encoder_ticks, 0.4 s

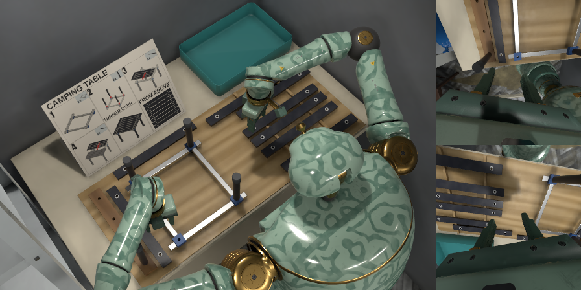R joints 121 31 -107 109 -102 96 -156, 440 -114 238, 1 -1 -100, -35 94 -1, 55. L joints 128 74 -113 131 -114 107 2, 356 308 225, 0 -1 -100, -34 -94 1, 55. Torso joints 326. Base. Camera -181 475 1557, 41 -29 -86, -62 -79 -3
3419,2400,833,3284,886,3140,270,55,3500,2884,762,3543,756,3269,2068,55,326,0,0,2048

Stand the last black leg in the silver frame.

3399,2260,884,3303,900,3117,274,55,3482,2996,736,3484,674,3299,2083,55,326,0,0,2048
